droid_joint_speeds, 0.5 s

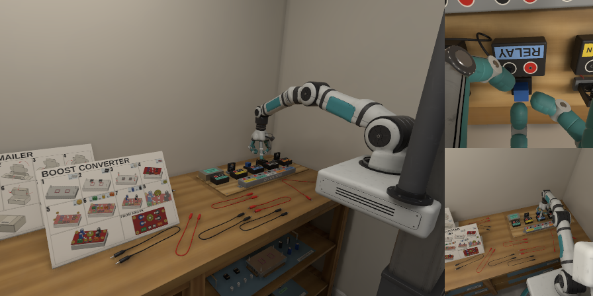R joints 13 68 47 -1 64 -46, 773 -174 135, 2 -2 -100, 83 55 0, 24, tips 0 -20 132, 113 -37 129, 12 16 132, -12 16 132, -112 -36 130. Torso joints 814. Base. Camera -198 864 570, 76 -59 -28, -60 -80 4

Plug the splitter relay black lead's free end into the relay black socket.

[-0.01, 0.26, -0.29, -0.13, -0.11, 0.45, 0.85, 0.000, 0.000, 0.000, 0.000, 0.000, 0.000, 0.000, 0.000, 0.000, 0.000, 0.000, 0.000, 0.000, 0.000, 0.000, 0.000, 0.000, 0.000, 0.000]
